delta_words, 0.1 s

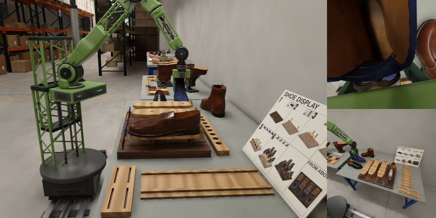R 120 353 1601, 0 100 0, 100 0 8, 75. Base. Camera 467, 0 29 96, 100 -1 0

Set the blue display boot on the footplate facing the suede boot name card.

R left 3 up 52 near 15 cw 2 close 9 B500500500
